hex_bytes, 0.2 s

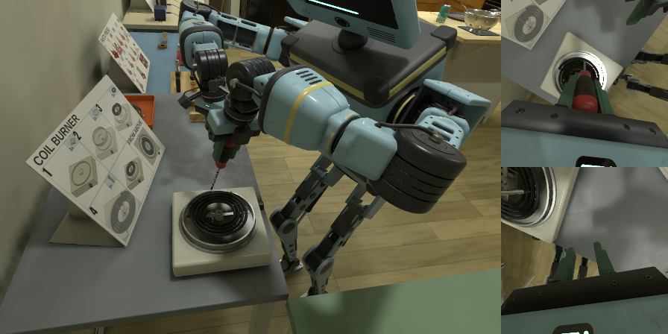R -54 508 729, 9 99 -7, -76 11 64, 33. L -25 438 565, -22 96 15, 86 12 49, 29. Base. Camera 681, 5 64 77, 100 -8 0

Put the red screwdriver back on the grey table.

89179C74D98C8193F9B248578738408448E83C7FF2800800800
